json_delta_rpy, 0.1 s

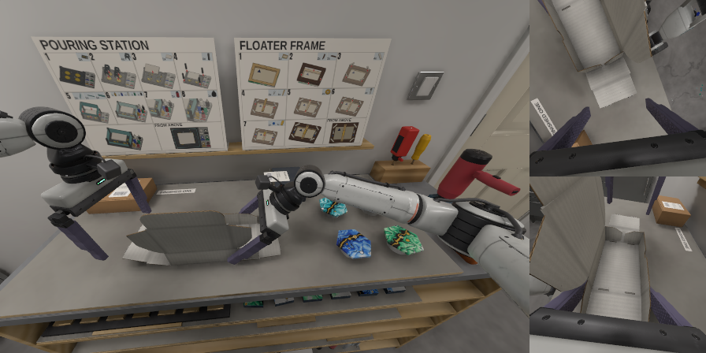R 466 2 870, 9 69 -72, 99 -13 0, 115. L 503 267 928, 0 0 -100, -93 37 0, 128. Base. Head -12 35. Camera 156 -17 1290, 80 -16 -58, -20 -98 0

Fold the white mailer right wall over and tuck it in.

{"right": {"grip": 0.88}, "left": {"position": {"x": 2.7, "y": 11.4, "z": 0.7}, "rotation": {"roll": 0.0, "pitch": 0.1, "yaw": -5.4}, "grip": 0.69}}
